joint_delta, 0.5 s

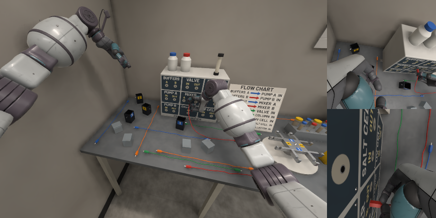R joints 70 27 -19 87 48 -91 156, 911 -228 959, 68 62 -38, -23 -31 -92, 0, tips 18 47 132, 28 64 136, 9 54 86. L joints 116 27 -58 50 97 -98 43, 887 142 1232, -54 -57 -61, -80 13 59, 6, tips 24 -39 133, 27 -77 135, 8 -54 93. Torso joints 441. Base. Camera 219 -5 1414, 82 -6 -58, -7 -100 0

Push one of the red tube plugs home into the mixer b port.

R497500501506499499502501t507511495i503485491m500500499 L507495505513498500519501t500500500i500500500m500500500 B500500500
